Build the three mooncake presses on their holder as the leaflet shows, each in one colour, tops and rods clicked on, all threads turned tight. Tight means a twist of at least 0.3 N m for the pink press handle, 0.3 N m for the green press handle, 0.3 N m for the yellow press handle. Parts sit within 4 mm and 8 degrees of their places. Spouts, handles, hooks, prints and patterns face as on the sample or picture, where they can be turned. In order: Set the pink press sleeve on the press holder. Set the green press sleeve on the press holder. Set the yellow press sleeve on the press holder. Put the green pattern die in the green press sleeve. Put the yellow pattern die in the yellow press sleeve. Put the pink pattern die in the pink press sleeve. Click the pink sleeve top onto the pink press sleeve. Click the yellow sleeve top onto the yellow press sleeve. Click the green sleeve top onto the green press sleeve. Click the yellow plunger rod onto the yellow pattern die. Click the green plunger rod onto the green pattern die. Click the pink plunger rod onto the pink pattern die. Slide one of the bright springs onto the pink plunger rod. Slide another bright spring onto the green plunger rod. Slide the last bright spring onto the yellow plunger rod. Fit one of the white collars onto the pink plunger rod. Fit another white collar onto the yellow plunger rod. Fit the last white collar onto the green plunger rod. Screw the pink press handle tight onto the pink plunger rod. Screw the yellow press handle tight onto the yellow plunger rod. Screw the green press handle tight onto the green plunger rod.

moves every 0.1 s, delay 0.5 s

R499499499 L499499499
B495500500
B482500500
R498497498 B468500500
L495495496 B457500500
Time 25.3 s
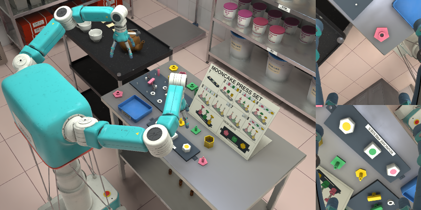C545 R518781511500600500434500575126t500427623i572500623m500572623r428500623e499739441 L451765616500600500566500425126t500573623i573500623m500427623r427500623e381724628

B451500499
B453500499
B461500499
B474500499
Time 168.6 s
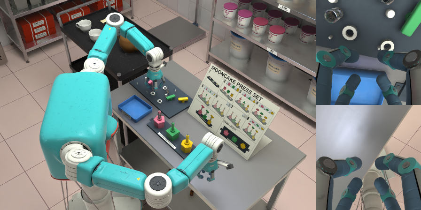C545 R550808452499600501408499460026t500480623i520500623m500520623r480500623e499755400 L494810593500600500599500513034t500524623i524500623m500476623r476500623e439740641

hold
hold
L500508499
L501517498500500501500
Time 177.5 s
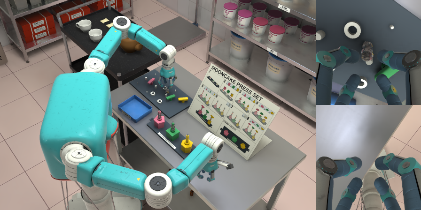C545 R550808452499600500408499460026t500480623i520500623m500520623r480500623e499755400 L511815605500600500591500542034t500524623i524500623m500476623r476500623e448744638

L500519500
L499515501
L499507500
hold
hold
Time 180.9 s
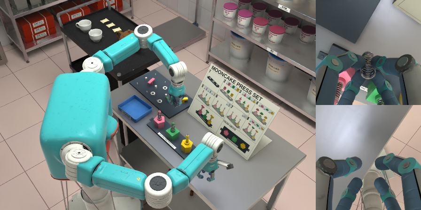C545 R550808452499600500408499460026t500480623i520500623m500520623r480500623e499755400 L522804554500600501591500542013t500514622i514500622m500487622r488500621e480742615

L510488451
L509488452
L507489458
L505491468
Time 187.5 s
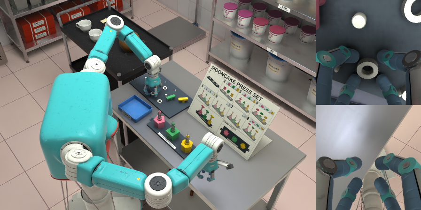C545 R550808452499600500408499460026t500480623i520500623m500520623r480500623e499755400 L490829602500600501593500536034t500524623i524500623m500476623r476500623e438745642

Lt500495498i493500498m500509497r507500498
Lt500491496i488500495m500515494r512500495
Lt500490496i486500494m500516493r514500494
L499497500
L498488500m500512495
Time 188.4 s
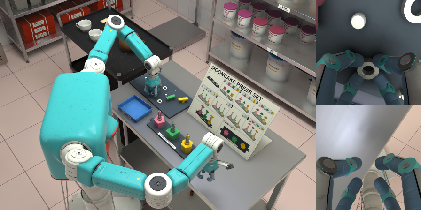C545 R550808452499600500408499460026t500480623i520500623m500520623r480500623e499755400 L491830602500600501593500536020t500516622i516500622m500483622r483500622e439744641

L506475457
L506477455t500494497i490500495m500510495
L506477454t500493497i489500495m500511495r511500495
L506476454500501500500m500512495e539495478
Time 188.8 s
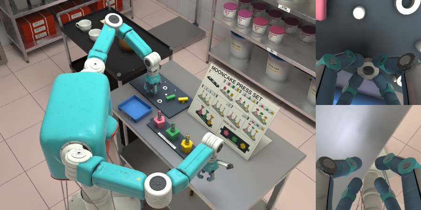C545 R550808452499600500408500460026t500480623i520500623m500520623r480500623e499755400 L491822600500600501593499536020t500516622i516500622m500483622r483500622e437741641

L506476454e538492475
L506476454e537492472
L506477455e535491469
L505478456
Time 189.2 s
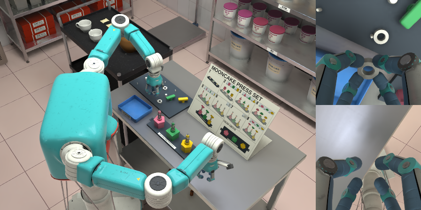C545 R550808452499600500408499460026t500480623i520500623m500520623r480500623e499755400 L494811582500600501593499536020t500516622i516500622m500483622r483500622e450741637

L505481459i490500495m500510495r510500495
L504494471
L502507484t500494497r510500496
L500508494
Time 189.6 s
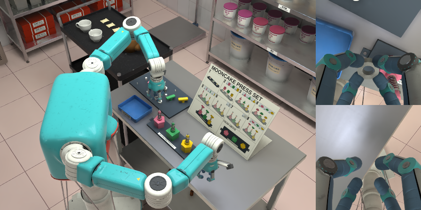C545 R550808452499600500408499460026t500480623i520500623m500520623r480500623e499755400 L497801561500600501594499535020t500516622i516500622m500483622r483500622e467738626

hold
hold
hold
L500506501
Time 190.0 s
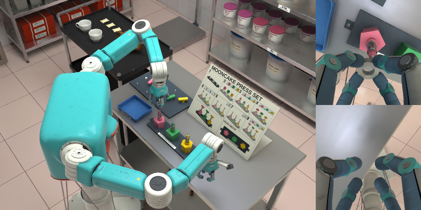C545 R550808452499600501408500460026t500480623i520500623m500520623r480500623e499755400 L500794544500600501594500535020t500516622i516500622m500483622r483500621e479735613

L500513501
L499513500
L499510500
L499508501
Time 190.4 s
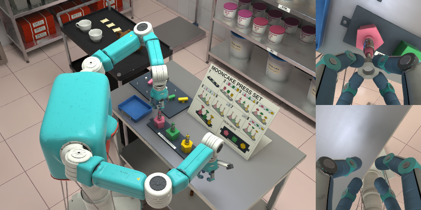C545 R550808452499600500408499460026t500480623i520500623m500520623r480500623e499755400 L500797543500600500593500535020t500516622i516500622m500483622r483500622e480736612

L499507501t500494498i491501496r510501496
L499507500
L499506499
L499503500t500495497i492501496m500509496r509501496
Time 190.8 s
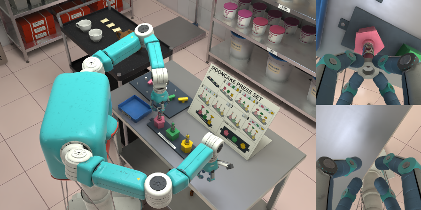C545 R550808452499600500408499460026t500480623i520500623m500520623r480500623e499755400 L500802543500600500594500535020t500516622i516500622m500483622r483500622e481739612

Lt500496498i493501497m500507497r507501497
Lt500497498i494501497m500506497r506501497
Li494501497r506501497
Lt500497499i495501498m500505498r505501498
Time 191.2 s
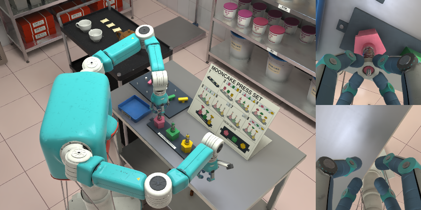C545 R550808452499600500408499460026t500480623i520500623m500520623r480500623e499755400 L500806543500600500594500535020t500516622i516500622m500483622r483500622e482741612

L499499500t500499500i498500500m500502500r502500500
Lt500501500i501500500m500499500r499500500
L499498500t500502500i502500500m500498500r498500500
L499496500t500503500i503500500m500497500r497500500
L499489500t500504500i504500500m500496500r496500500
L499479501500501500500t500507501i507500501m500494501r493500501
L499469501500506499500t500507501i507500501m500494501
L499466504499511497500r495500501
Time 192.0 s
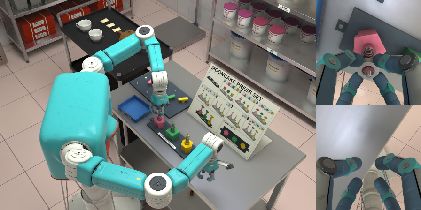C545 R550808452499600500408499460026t500480623i520500623m500520623r480500623e499755400 L500806543500600500594500535022t500517622i518500622m500481622r482500622e482741612

L499481514498514497500
L499501525498516497500i502500500m500498500e479501524
L499516533498517497500t500501500
L499523537498516497500
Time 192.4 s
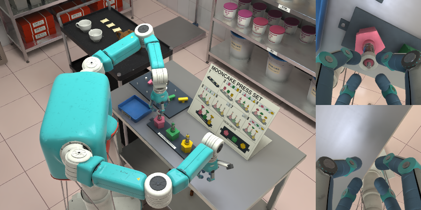C545 R550808452499600500408499460026t500480623i520500623m500520623r480500623e499755400 L500800543500600500594500534032t500523623i522500622m500477623r477500622e481739612

L499526538498516497500
L499526538498516496500
L499526538499516496500
L499526537499516497500
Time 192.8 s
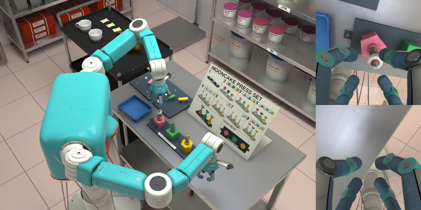C545 R550808452499600500408499460026t500480623i520500623m500520623r480500623e499755400 L500795551505600497599495512040t500527623i526500623m500473623r474500623e475736619

L500525536498516497500
L500522534498514497500
L499517527499511497500
L499512518500508498500
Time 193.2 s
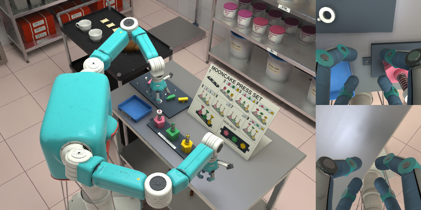C545 R550808452499600501408499460026t500480623i520500623m500520623r480500623e499755400 L500807568509599493599490488041t500527623i527500623m500473623r473500623e461742632

L500505509500504499500
hold
L499499500
hold
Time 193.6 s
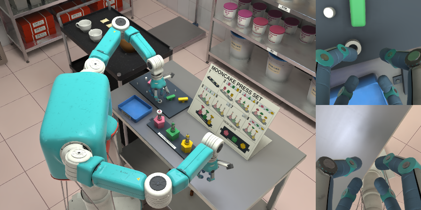C545 R550808452499600500408499460026t500480623i520500623m500520623r480500623e499755400 L500818583511599488593486467041t500527623i527500623m500473623r473500623e447745639

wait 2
L499509499t500498499i498500499m500502499r503500499
L499518499t500494499i493500498m500508498r508500498e505505500
L499519500499500500500t500499500i498500500m500502500r502500500
L500514500t500496499i494500498m500506498r506500498
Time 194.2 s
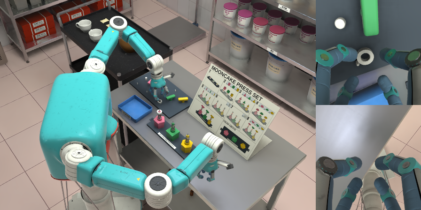C545 R550808452499600500408499460026t500480623i520500623m500520623r480500623e499755400 L500821587512599488591485462041t500527623i527500623m500473623r473500623e443745640

L499508500t500500501i501500500m500499500r500500501
Lt500496499i495500499m500506499r506500499
Lt500495498i494500498m500508498r507500497
Lt500502501i502500502m500499502r497500501
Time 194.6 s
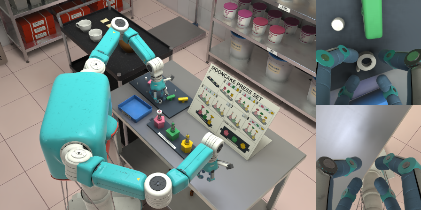C545 R550808452499600500408499460026t500480623i520500623m500520623r480500623e499755400 L500826586511599487591485462034t500524622i524500622m500476622r477500622e445747640

Lt500499501i501500502m500496502r500500502
L501502499t500499502i505500503r495500503
Lt500499500i501500500m500498501r499500500
L500503500500500500500t500498499i495500499m500504500r504500498
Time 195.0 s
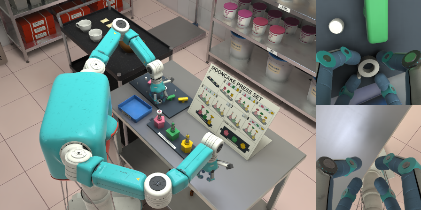C545 R550808452499600501408500460026t500480623i520500623m500520623r480500623e499755400 L500829586511599487591485462031t500522622i521500621m500477621r480500622e446748640

Lt500495497i490500496m500509498r510500495
Lt500492496i486500494m500513496r514500494
Lr511500495
Lt500494497i489500495m500512496r511500495
L501500499
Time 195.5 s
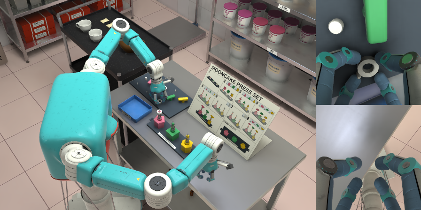C545 R550808452499600501408500460026t500480623i520500623m500520623r480500623e499755400 L500829586511599487591485462030t500520623i522500623m500477621r479500623e446748640

L501490499t500495498
L502478497
L507472486
L511474472
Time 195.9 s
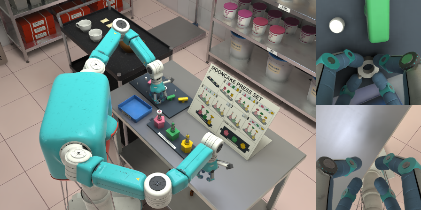C545 R550808452499600500408500460026t500480623i520500623m500520623r480500623e499755400 L499829586510599487591485462025t500517621i517500621m500479621r484500621e446748640

L515479461t500498499m500504498
L517483456e540502480
L517485454m500504499e542501475
L517485453e541502472
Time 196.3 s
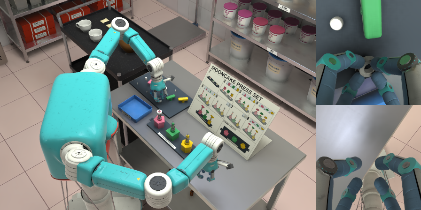C545 R550808452499600500408499460026t500480623i520500623m500520623r480500623e499755400 L500824585511599487591485462015t500513620i515500620m500485619r485500621e445747640

L517485454e539500468
L518485454m500505498
L518485453
L517485453i492501496r509501495
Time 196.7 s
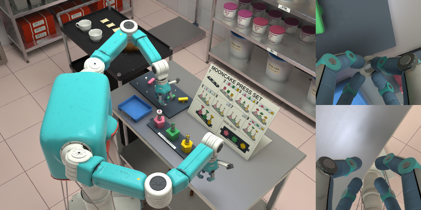C545 R550808452499600500408500460026t500480623i520500623m500520623r480500623e499755400 L508816568511599487591485462015t500513620i515500620m500485619r485500621e458747634

L517485454i492501496r509501495
L517485454i492501496r509501495
L517486454i492501496r509501495
L517486454i492501496r509501495
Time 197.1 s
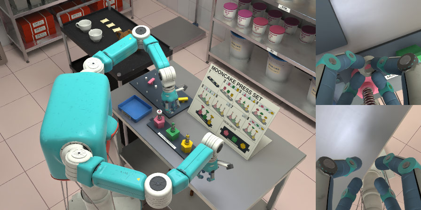C545 R550808452499600500408499460026t500480623i520500623m500520623r480500623e499755400 L516810547511599487591485462015t500513620i515500620m500485620r485500621e476747621

L517485455i492501497r509501496
L516486458i492501497r509501496
L512489467t500501500i497501499m499500500r505501498
L508492477i496501498r505501497
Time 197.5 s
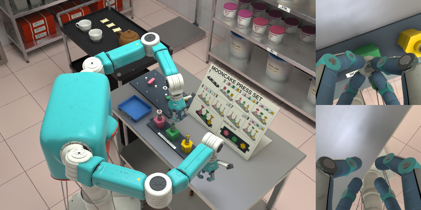C545 R550808452499600500408500460026t500480623i520500623m500520623r480500623e499755400 L524804527511599487591485462015t500513620i515500620m500485620r485500621e489746603

L504495488i496502498r505502497
Li495500498m500502499
Li496500498r505500498
hold
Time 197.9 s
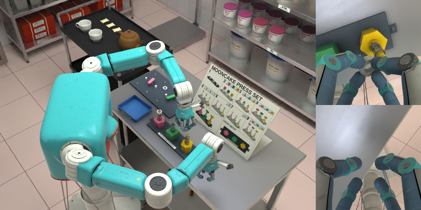C545 R550808452499600500408499460026t500480623i520500623m500520623r480500623e499755400 L532798508511599487591485462015t500514620i515500621m500485620r485500621e496745583

hold
hold
L499491507499500500500
L499485515498500500500
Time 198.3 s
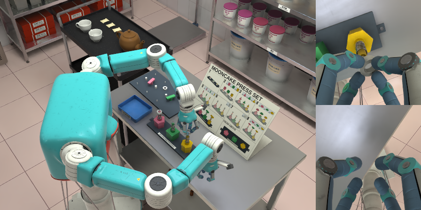C545 R550808452499600500408499460026t500480623i520500623m500520623r480500623e499755400 L534797503511599487591485462016t500514620i515500621m500484620r485500621e497744576

L499493530498500500500
L499506543498500500500
L500512549497500500500
L500513549497500500500
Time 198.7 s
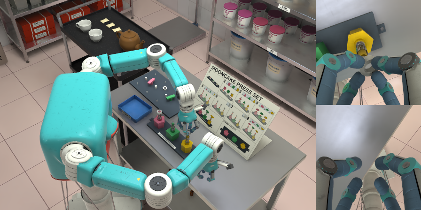C545 R550808452499600501408499460026t500480623i520500623m500520623r480500623e499755400 L534797504511598487591485462016t500514620i515500621m500485620r485500621e497744576

L500513549497500500500e482506542
L500513550497500500500
L499513550497500501500
L499512549497501501500
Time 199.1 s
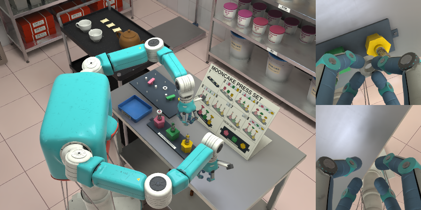C545 R550808452499600501408499460026t500480623i520500623m500520623r480500623e499755400 L534796518511598483591483463016t500514620i515500621m500485620r485500621e494744589

L500512549497500500500
L500513549497500500500
L500513550497500500500
L501512550498500499500
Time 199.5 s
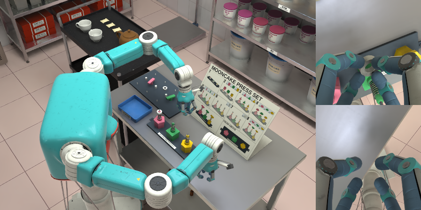C545 R550808452499600501408500460026t500480623i520500623m500520623r480500623e499755400 L534803540511597479591481464016t500514620i515500621m500485620r485500621e486747608

L500512549498500500500
L500512549497500500500
L500513549497500500500
L501513549497500500500
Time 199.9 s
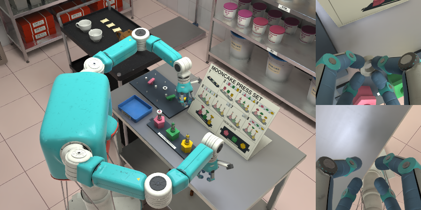C545 R550808452499600501408499460026t500480623i520500623m500520623r480500623e499755400 L534808560511596475591481464016t500514620i515500621m500485620r485500621e475751622

L505513549497500500500
L510513547497500499500
L519514541497500499500
L526513534497500500500
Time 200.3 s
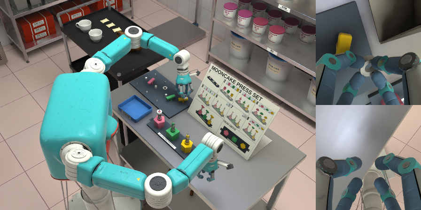C545 R550808452499600501408499460026t500480623i520500623m500520623r480500623e499755400 L534815584511595470591479465016t500514620i515500621m500485620r485500621e465754631

L525510523498500500500i495500498r506500497
L520507513499500499500i496500498r505500497
L511509506
L503513502r505500498
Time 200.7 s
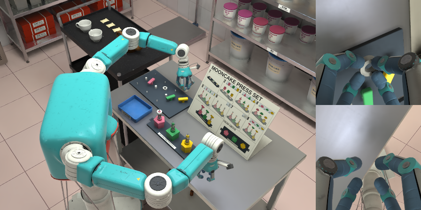C545 R550808452499600501408500460026t500480623i520500623m500520623r480500623e499755400 L536821603511594467591477466016t500514620i515500621m500485620r485500621e460758634

L499512501
L499507500
L499503500
L499500500
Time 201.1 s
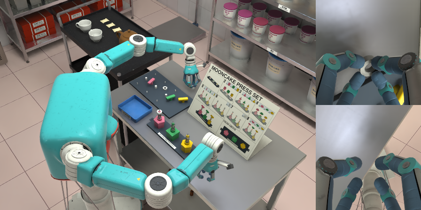C545 R550808452499600500408500460026t500480623i520500623m500520623r480500623e499755400 L547827614511592463591476467016t500514620i515500621m500485620r485500621e469765628

hold
hold
Lt500501501i497500499m500501500r503500498
L499497500t500506502i503500501m500495502r497500500
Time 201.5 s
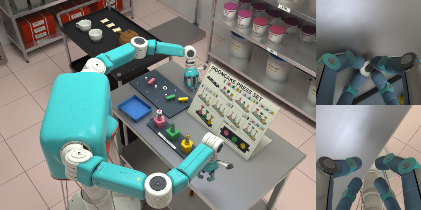C545 R550808452499600500408499460026t500480623i520500623m500520623r480500623e499755400 L547832615511592463591476467016t500514620i515500620m500485620r485500621e470767626

Lt500511503i510500502m500490503r490500501
L499496500t500512503i512500503m500488503r487500502
L499491500i510500502
L499486500502500501500r494500501
L499486499507499502500
L500490497512499503500
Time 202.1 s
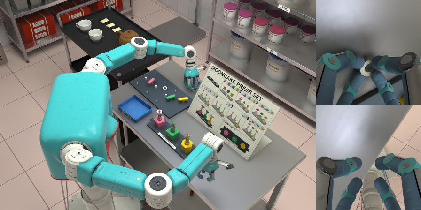C545 R550808452499600500408499460026t500480623i520500623m500520623r480500623e499755400 L547832615511592463591476467017t500515620i515500621m500484620r485500621e471768626

L500493497514499504500e509484494
L500493496514498505500e509484492
L500492497514498504500e510489492
L500493497513499504500
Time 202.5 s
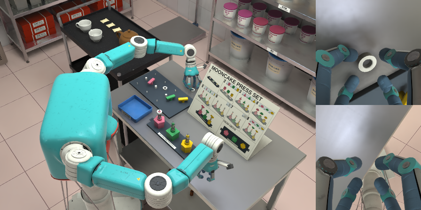C545 R550808452499600500408499460026t500480623i520500623m500520623r480500623e499755400 L547829615511593464591477467040t500527623i527500623m500473623r473500623e470766626

L500494498511499503500
L499495499508499502500
hold
hold
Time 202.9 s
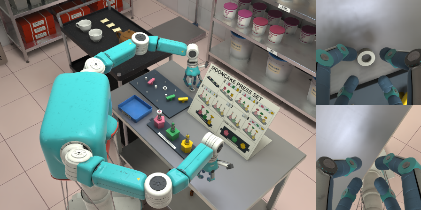C545 R550808452499600500408500460026t500480623i520500623m500520623r480500623e499755400 L547825614505598483593489465042t500528624i528500623m500472623r473500623e473759624

hold
hold
L499510499t500497499i497500499m500503499r502500499
L499520498t500493498i492500498m500508498r508500498
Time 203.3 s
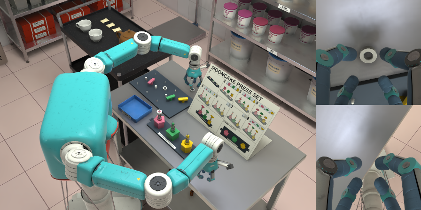C545 R550808452499600500408499460026t500480623i520500623m500520623r480500623e499755400 L548823614501600500594499466042t500528624i528500623m500472623r473500623e476756621

L499521499t500498499i498500499m500502499r502500499
L499516500t500495498i493500498m500507498r507500498
L499508500500500500500t500500501i500500501m500500501r500500501
L499502500t500496499i494500499m500506499r505500499
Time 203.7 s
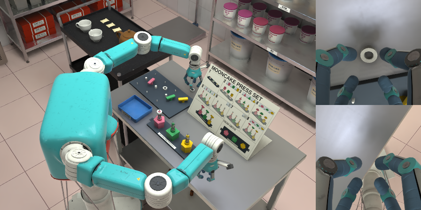C545 R550808452499600500408499460026t500480623i520500623m500520623r480500623e499755400 L548824614501600500594499466042t500528624i528500623m500472623r473500623e476756621

Lt500503501i503500501m500497501r497500501
Lt500502501i503500501m500497501r497500501
Lt500498501i499500501m500501501r501500501
hold
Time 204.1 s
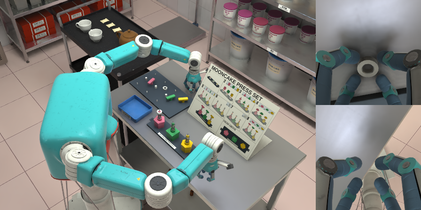C545 R550808452499600500408499460026t500480623i520500623m500520623r480500623e499755400 L548832613501600500594500466031t500522622i522500622m500478622r478500621e477761620

hold
L499500500t500499500i499500500m500501500r501500500
Lt500496499i494500498m500506498r506500498
Lt500492496i488500495m500512495r511500495
Lt500490496i486500494m500514494r514500494
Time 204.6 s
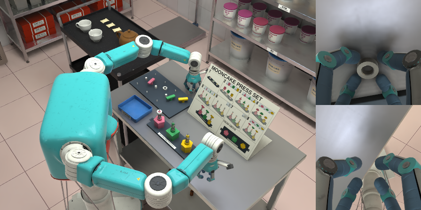C545 R550808452499600500408499460026t500480623i520500623m500520623r480500623e499755400 L548833613500600500594500466032t500523623i522500623m500478623r477500623e477761620

hold
L499497500
L499487500
L498476498
L488473486r510500495
